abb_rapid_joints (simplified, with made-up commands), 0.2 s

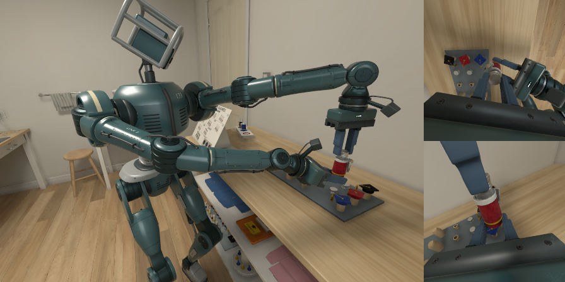R joints 76 -16 -93 42 -134 14 -143, 625 273 162, 59 73 -34, 77 -63 -2, 31. L joints 102 -14 96 39 -100 -98 -58, 626 275 251, -1 0 -100, -55 -83 1, 26. Torso joints 359. Base. Camera 750 -342 484, -70 62 -34, 68 74 -5
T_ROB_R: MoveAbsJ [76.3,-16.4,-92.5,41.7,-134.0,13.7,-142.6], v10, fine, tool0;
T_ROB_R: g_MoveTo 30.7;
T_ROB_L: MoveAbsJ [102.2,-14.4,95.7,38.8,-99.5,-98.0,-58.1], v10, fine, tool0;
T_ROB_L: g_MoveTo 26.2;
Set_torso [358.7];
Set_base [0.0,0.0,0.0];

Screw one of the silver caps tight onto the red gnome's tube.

T_ROB_R: MoveAbsJ [76.2,-16.4,-92.6,41.7,-133.9,13.5,-142.7], v10, fine, tool0;
T_ROB_R: g_MoveTo 22.9;
T_ROB_L: MoveAbsJ [102.3,-14.7,96.1,39.5,-99.7,-97.5,-87.5], v20, fine, tool0;
T_ROB_L: g_MoveTo 16.9;
Set_base [0.1,0.0,0.0];
